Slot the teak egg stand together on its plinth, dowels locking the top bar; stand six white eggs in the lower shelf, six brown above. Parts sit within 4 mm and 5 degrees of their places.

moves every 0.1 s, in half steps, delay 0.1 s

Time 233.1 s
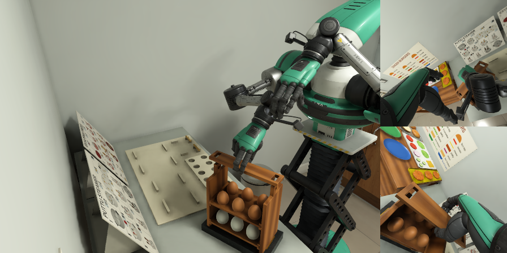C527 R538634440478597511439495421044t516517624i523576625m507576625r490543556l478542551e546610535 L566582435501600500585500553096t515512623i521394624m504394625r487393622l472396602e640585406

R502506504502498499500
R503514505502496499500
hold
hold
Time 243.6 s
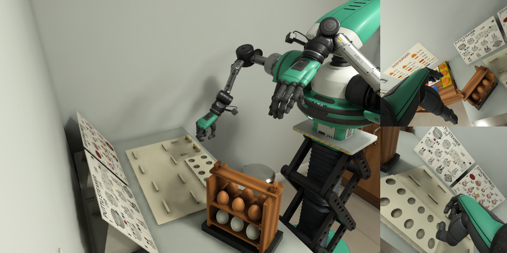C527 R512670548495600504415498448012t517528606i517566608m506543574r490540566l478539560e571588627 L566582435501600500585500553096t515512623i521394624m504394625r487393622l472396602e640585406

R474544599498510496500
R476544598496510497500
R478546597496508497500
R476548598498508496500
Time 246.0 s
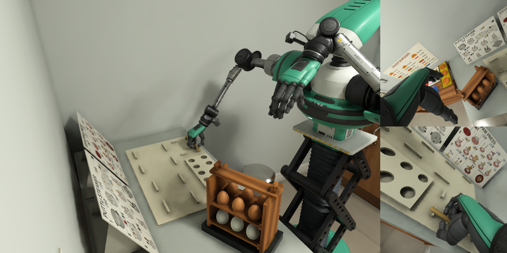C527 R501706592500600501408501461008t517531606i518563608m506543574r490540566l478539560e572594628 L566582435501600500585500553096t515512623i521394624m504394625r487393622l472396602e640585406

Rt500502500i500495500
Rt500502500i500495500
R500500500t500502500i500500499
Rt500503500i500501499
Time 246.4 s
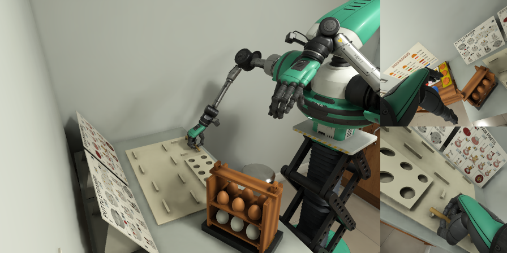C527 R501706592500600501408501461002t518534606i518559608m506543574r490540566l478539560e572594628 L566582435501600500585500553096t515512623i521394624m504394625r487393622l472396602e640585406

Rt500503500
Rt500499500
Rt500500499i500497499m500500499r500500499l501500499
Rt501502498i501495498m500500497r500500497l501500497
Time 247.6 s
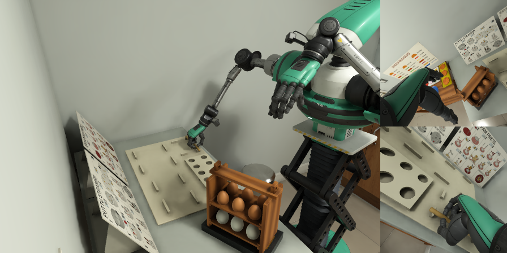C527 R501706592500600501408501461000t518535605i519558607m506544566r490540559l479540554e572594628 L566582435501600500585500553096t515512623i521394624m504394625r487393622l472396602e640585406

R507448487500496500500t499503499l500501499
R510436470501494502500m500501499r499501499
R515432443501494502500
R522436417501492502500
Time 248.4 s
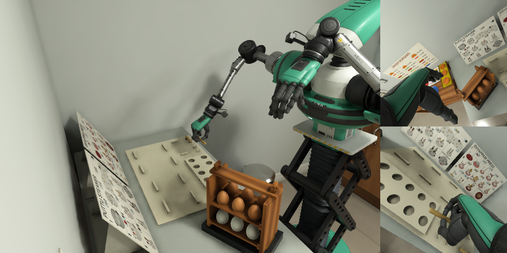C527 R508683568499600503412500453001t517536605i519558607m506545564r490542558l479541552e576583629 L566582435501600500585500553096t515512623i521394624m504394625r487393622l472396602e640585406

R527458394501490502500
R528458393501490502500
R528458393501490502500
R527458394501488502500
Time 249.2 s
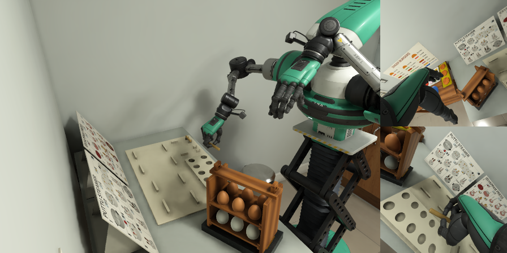C527 R519666524496600505419500441001t517536605i519558607m506545564r490542558l478541552e562601620 L566582435501600499585500553096t515512623i521394624m504394625r487393622l472396602e640585406

R528458396501488502500e446554417
R528460396503490501500t501503500r500501500e448550408
R527460394501490502500e451540399
R528460393502490504500
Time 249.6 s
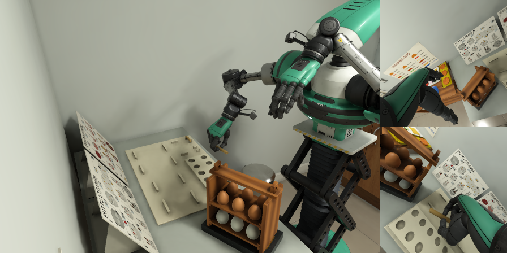C527 R525657501495600506425500434001t517536606i519558607m506545564r490542558l479541552e551613603 L566582435501600499585500553096t515512623i521394624m504394625r487393622l472396602e640585406

R528462393502490504500
R526460392501490502500
R526464392501490502500
R526466392501490502500
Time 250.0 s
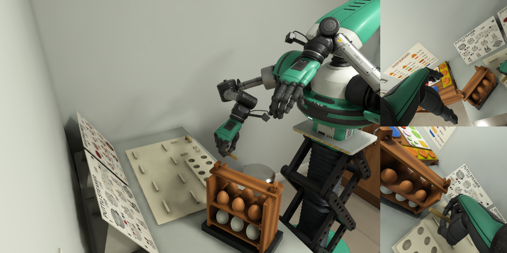C527 R531648476492599507430500428001t518536606i519558607m506545564r490542558l479541552e542619574 L566582435501600499585500553096t515512623i521394624m504394625r487393622l472396602e640585406

R527470391501490502500e493488386
R527472390501492502500e501480389
R528476389501492502500
R532482391499492503500
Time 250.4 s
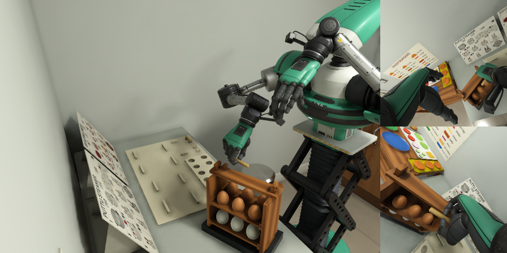C527 R536643456491599508434501425001t518536606i519558607m506545564r490542558l479541552e541616555 L566582435501600499585500553096t515512623i521394624m504394625r487393622l472396602e640585406

R537498400499492503500
R539510415498494501500
R537520441498496501500
R527522466
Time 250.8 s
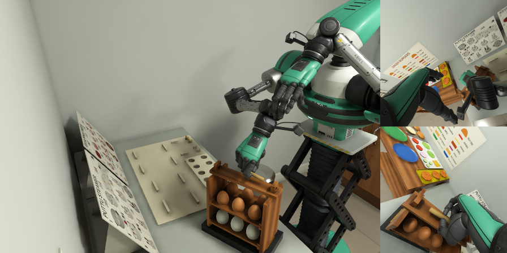C527 R545644435490599508439500421001t518536606i519558607m506545564r490542558l479541552e548614533 L566582435501600500585500553096t515512623i521394624m504394625r487393622l472396602e640585406

R513516486498498501500
hold
hold
hold
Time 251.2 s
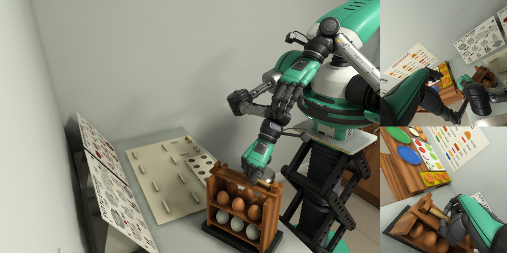C527 R547646433489599508439500421001t518536606i519558607m506545564r490542558l479541552e549615531 L566582435501600500585500553096t515512623i521394624m504394625r487393622l472396602e640585406

R503502501497502495500
R503504501495504491500
hold
R500500500497502499500
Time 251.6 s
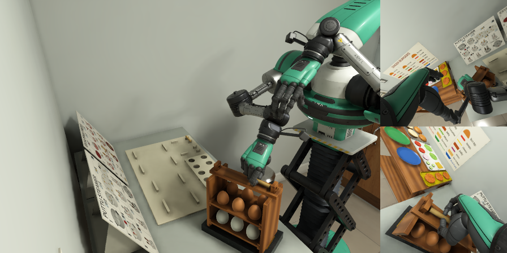C527 R547646433493600506438501422001t518536606i519558607m506545564r490542558l479541552e549616532 L566582435501600500585500553096t515512623i521394624m504394625r487393622l472396602e640585406

hold
hold
R502502499
R504504498
R505504497t501503498i500497499
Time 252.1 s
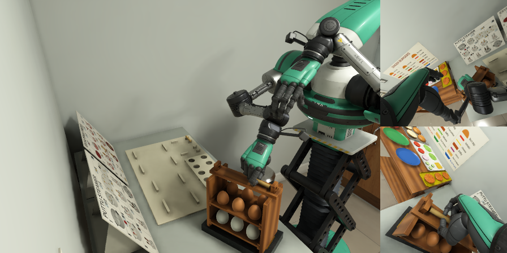C527 R548647433493600505437500422001t518536606i519558607m506545564r490542558l479541552e549616532 L566582435501600500585500553096t515512623i521394624m504394625r487393622l472396602e640585406

R507502496
R507502496
R506500495
R508500494
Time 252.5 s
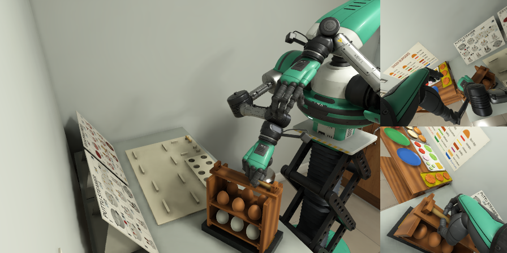C527 R549647432493600505437500422000t518536606i518558608m506545564r490542558l479541552e550617531 L566582435501600500585500553096t515512623i521394624m504394625r487393622l472396602e640585406

R508500494
Re500492496
hold
hold
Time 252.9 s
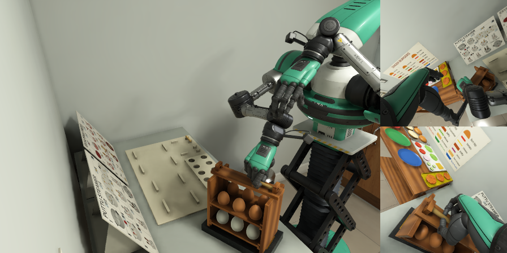C527 R550648431493600505437500422001t518536606i518558608m506545564r490542558l479541552e550616530 L566582435501600500585500553096t515512623i521394624m504394625r487393622l472396602e640585406

hold
R496498505
R491496509
R488494511
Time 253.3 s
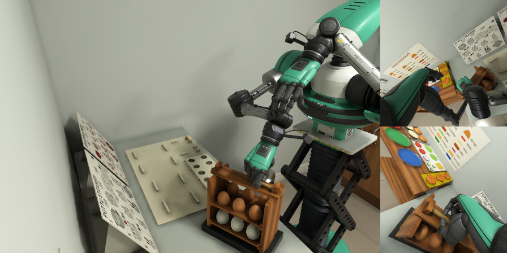C527 R549647432493600505437500422001t518536606i518558608m506545564r490542558l479541552e550616531 L566582435501600500585500553096t515512623i521394624m504394625r487393622l472396602e640585406

R489494510
R494494505
hold
hold
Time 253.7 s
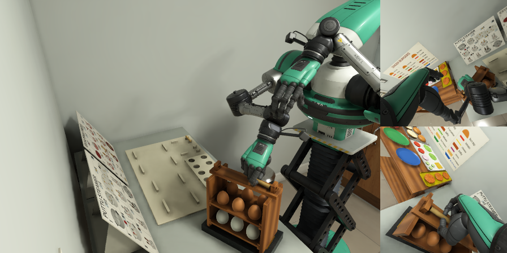C527 R548647433493600505437500422000t518536606i518558608m506545564r490542558l479541552e549616532 L566582435501600500585500553096t515512623i521394624m504394625r487393622l472396602e640585406

hold
R499502498504498503500
R499504498507496505500
R499502498507496505500
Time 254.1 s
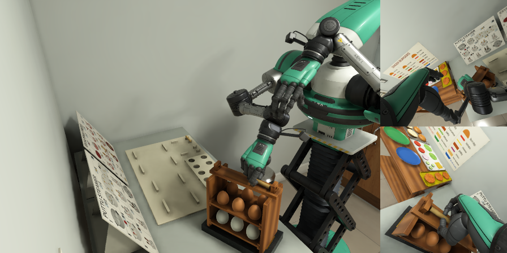C527 R547647433492599507438500421000t518536606i518558608m506545564r490542558l479541552e549615532 L566582435501600500585500553096t515512623i521394624m504394625r487393622l472396602e640585406

hold
hold
hold
R503502501
R504504500
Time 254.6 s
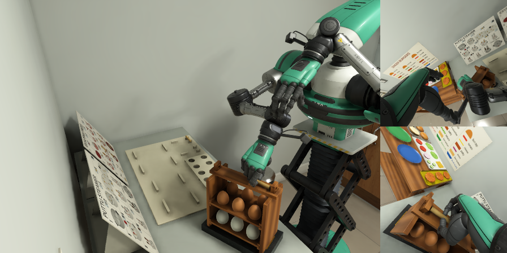C527 R547647433490599509439501421001t518536606i518558608m506545564r490542558l479541552e550615531 L566582435501600500585500553096t515512623i521394624m504394625r487393622l472396602e640585406

R506504499
R505502497
R504502495
R506500495
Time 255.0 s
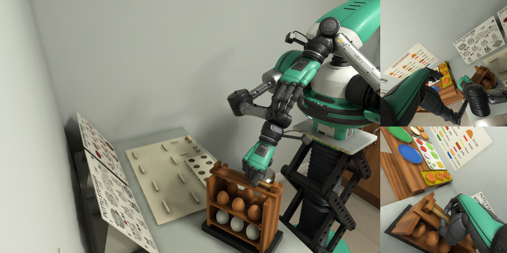C527 R548648433490599509439501421001t518536606i518558608m506545564r490542558l479541552e550615530 L566582435501600500585500553096t515512623i521394624m504394625r487393622l472396602e640585406

R508500494
R508500494
R507500496
hold
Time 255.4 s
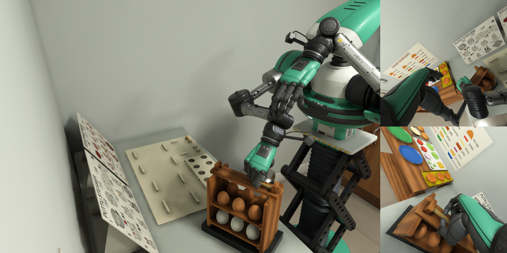C527 R549648431490599509439501421001t518536606i518558608m506545564r490542558l479541552e551615529 L566582435501600500585500553096t515512623i521394624m504394625r487393622l472396602e640585406

Rt499503499i501496499
hold
hold
R496498505
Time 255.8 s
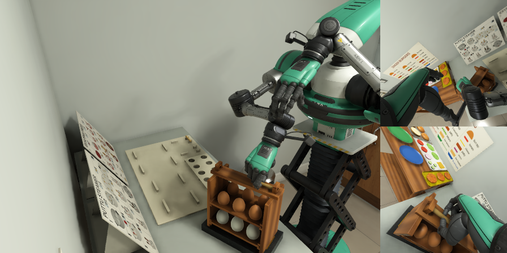C527 R550648431490599509439501421001t518536606i519558608m506545564r490542558l479541552e551615529 L566582435501600500585500553096t515512623i521394624m504394625r487393622l472396602e640585406

R490498507
R488494511
R489492510
R492494506
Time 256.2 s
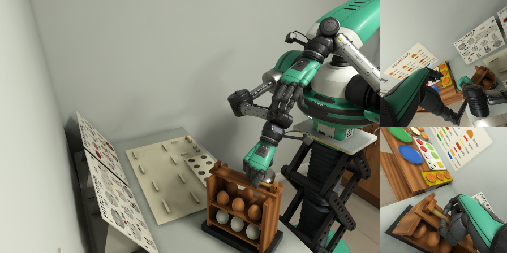C527 R548647433490599509439501421001t517536606i519558608m506545564r490542558l479541552e550615531 L566582435501600500585500553096t515512623i521394624m504394625r487393622l472396602e640585406

hold
hold
hold
R503496496
R506494495
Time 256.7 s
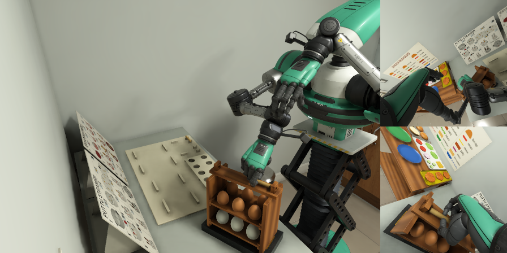C527 R547647433490599509439501421001t517536606i519558608m506545564r490542558l479541552e549615531 L566582435501600500585500553096t515512623i521394624m504394625r487393622l472396602e640585406

R508496494
R506500495
R506502495
R507500496
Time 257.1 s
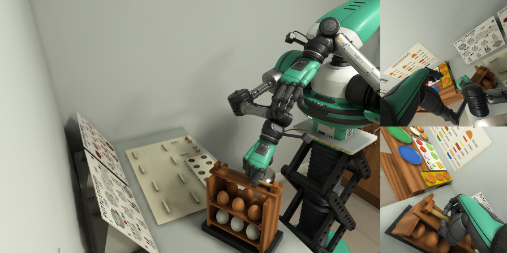C527 R548646432490599509439501421001t517536606i519558608m506545564r490542558l479541552e550615530 L566582435501600500585500553096t515512623i521394624m504394625r487393622l472396602e640585406

R509500495
R509500495
hold
R502500499
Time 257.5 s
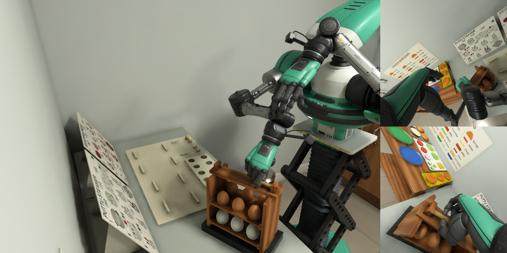C527 R550646431490599509439501421001t517536606i519558608m506545564r490542558l479541552e551615528 L566582435501600500585500553096t515512623i521394624m504394625r487393622l472396602e640585406

hold
hold
R502500499493502495500
R504502500488504490500
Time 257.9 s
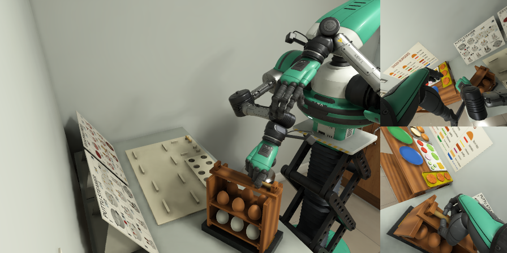C527 R550647431490599509439501421001t517536606i519558608m506545564r490542558l479541552e551615528 L566582435501600500585500553096t515512623i521394624m504394625r487393622l472396602e640585406

R504504500491502491500
R505504497495500494500t501502499i500497498
Rt500501500i500499500
R502500499499500498500t500499500i500501500
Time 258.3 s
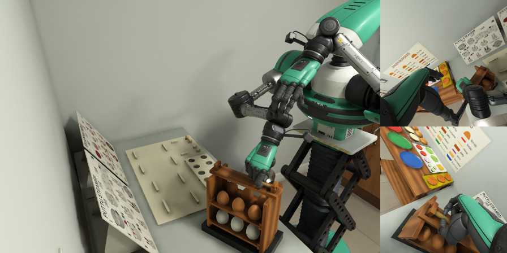C527 R551647430496600503438500422001t517536606i519558608m506545564r490542558l479541552e551617530 L566582435501600500585500553096t515512623i521394624m504394625r487393622l472396602e640585406

Rt500499500i500502500
Rt500498501i500502500
Rt500497500i500502500
Rt500494500i500506500m500499502r500500502l500499502
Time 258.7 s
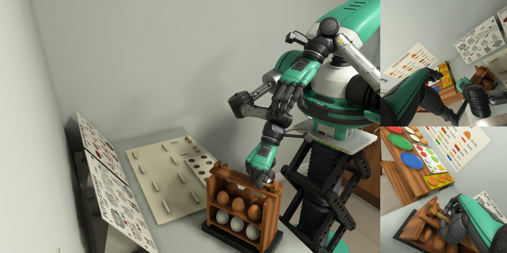C527 R552647430497600503438500422003t517534606i518559608m506545564r490542558l479541552e551617530 L566582435501600500585500553096t515512623i521394624m504394625r487393622l472396602e640585406

Rt500494500i499507499m500499505l500500503
Rm500499507r500497504l500500503
Rm500500506r500498504l500500503
Rm500500504r500501503l501498503
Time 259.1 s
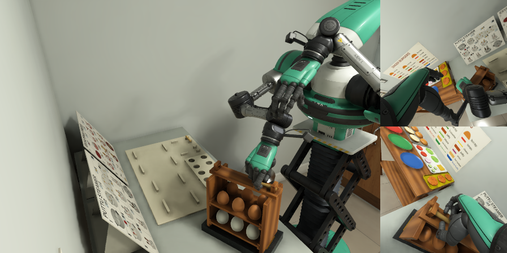C527 R551647430497600503438500422013t517528607i518567608m506543570r490540561l478541555e551617530 L566582435501600500585500553096t515512623i521394624m504394625r487393622l472396602e640585406

Rm500500503r500501503l501498503
Rr500500502l501499503
Rr500499502
hold
R497500504
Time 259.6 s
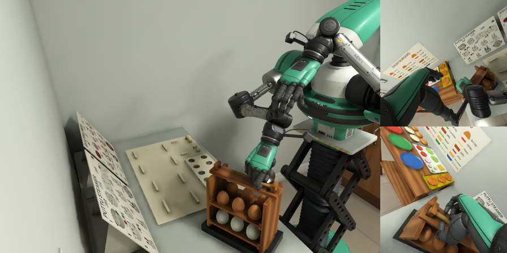C527 R551647430497600503438500422013t517527607i518567608m506543574r490541565l479539560e551617530 L566582435501600500585500553096t515512623i521394624m504394625r487393622l472396602e640585406

R474500520
R455502539e477500543
R465502550
R491500548
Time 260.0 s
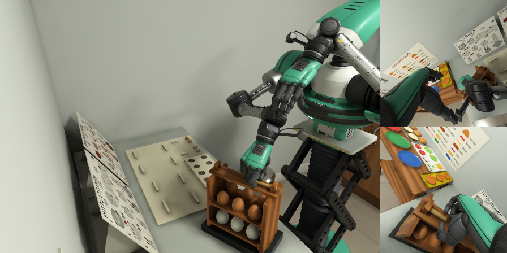C527 R547648434497600503438500422013t517527607i518567608m506543574r490540566l479539560e548618535 L566582435500600500585500553096t515512623i521394624m504394625r487393622l472396602e640585406

R505500531
R508500512
R512500496
R515500490
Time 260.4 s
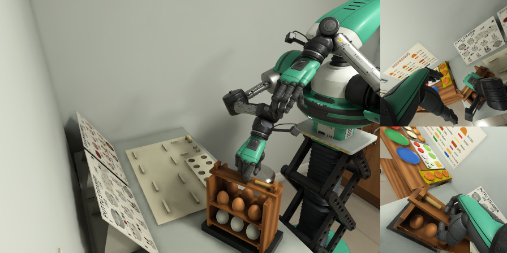C527 R546648441497600502438500422013t517527607i518567608m506543574r490540566l479539560e546619541 L566582435501600500585500553096t515512623i521394624m504394625r487393622l472396602e640585406

R516500487
R518500486
R520498487
R520498487
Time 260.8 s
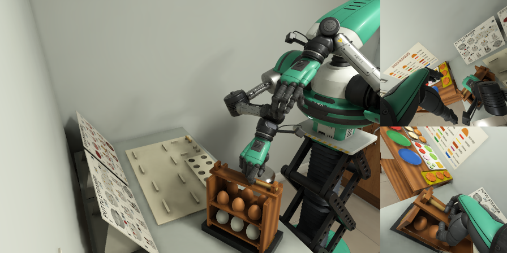C527 R549648438497600503438500422013t517527607i518567608m506543574r490540566l479539560e547619538 L566582435501600500585500553096t515512623i521394624m504394625r487393622l472396602e640585406

R518500486
R518500486
R512500492
hold
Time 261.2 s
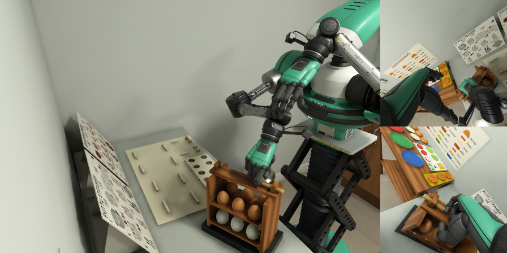C527 R553648435497600503438500422013t517527607i518567608m506543574r490540566l479539560e549619535 L566582435501600500585500553096t515512623i521394624m504394625r487393622l472396602e640585406

hold
R500498500
R498494501
R496474506
R489454519
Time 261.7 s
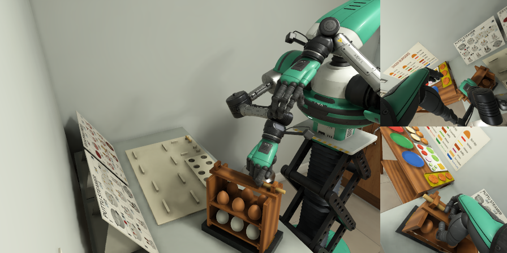C527 R554648435497600503438500422013t517527607i518567608m506543574r490540566l479539560e549619534 L566582435501600500585500553096t515512623i521394624m504394625r487393622l472396602e640585406

R476458546500502500500
R461478572500504500500t500501499e471494566
R450500591500504500500t500501500i500499500
R446512597499504498500
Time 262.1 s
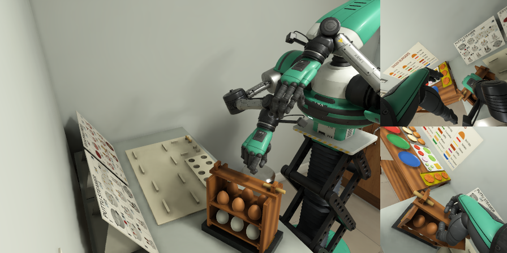C527 R549641443497600502437500422013t517527607i518567608m506543574r490540566l479539560e545617541 L566582435500600500585500553096t515512623i521394624m504394625r487393622l472396602e640585406

R446522600501504497500
R447524599502504499500
R447526599502506499500
R449530598500506500500e507496609
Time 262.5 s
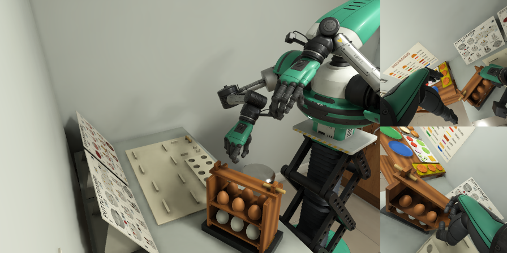C527 R537644464497600502435500424012t517528607i518566608m506543574r490540566l479539560e542619563 L566582435501600500585500553096t515512623i521394624m504394625r487393622l472396602e640585406

R449532598500506500500
R448532596
R447534594501504497500
R447534594501506497500
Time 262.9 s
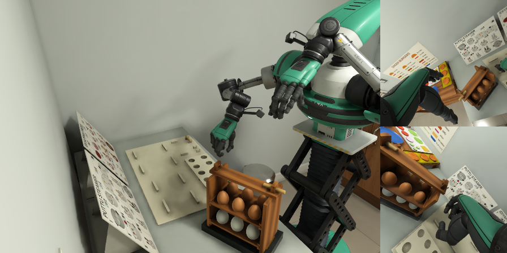C527 R526651484497600502432499427012t517528607i518566608m506543574r490540566l479539560e544618586 L566582435500600500585500553096t515512623i521394624m504394625r487393622l472396602e640585406

R447536594500506500500
R447536594500506500500
R447536594500506500500
R447534594499506498500
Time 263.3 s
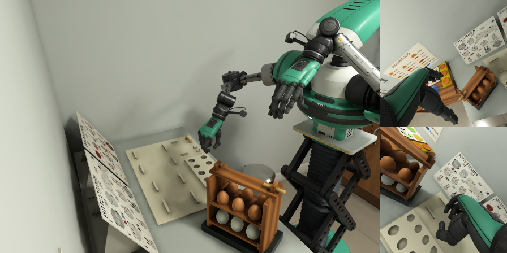C527 R515658504498600502429500430012t517528607i518566608m506543574r490540566l479539560e551613604 L566582435500600500585500553096t515512623i521394624m504394625r487393622l472396602e640585406

R447536594499506498500
R447536594500506500500
R447536594500506500500
R447536594499506498500
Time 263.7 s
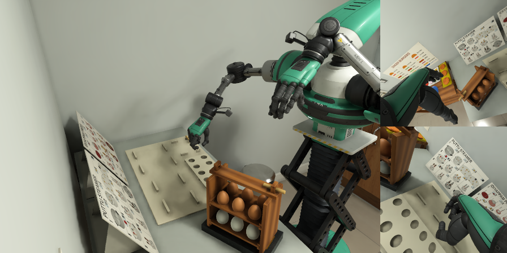C527 R504666524499600501426500433012t517528607i518566608m506543574r490540566l479539560e559606616 L566582435500600500585500553096t515512623i521394624m504394625r487393622l472396602e640585406

R447536594
R447536594500504500500
R447536594500506500500
R447534594500506500500
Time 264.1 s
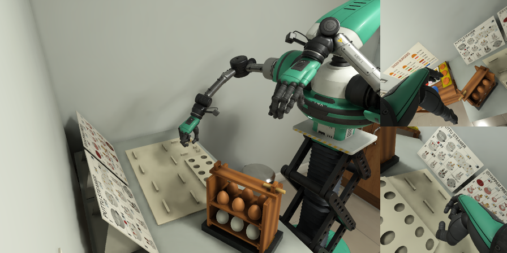C527 R491675547500600501423501436012t517528607i518566608m506543574r490540566l479539560e564599622 L566582435500600500585500553096t515512623i521394624m504394625r487393622l472396602e640585406

R447534594500504500500
R447536594500504500500
R447536594500504500500
R449534589500504500500
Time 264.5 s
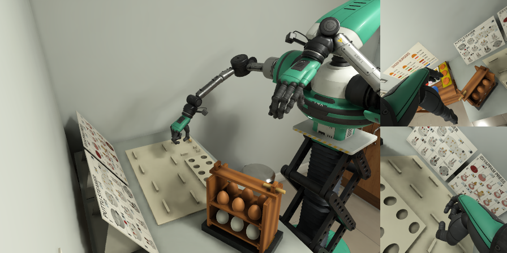C527 R481681564501600501421501438012t517528607i518566608m506543574r490540566l479539560e564600622 L566582435500600500585500553096t515512623i521394624m504394625r487393622l472396602e640585406

R459528573500504500500
R471520553
R485510528
hold
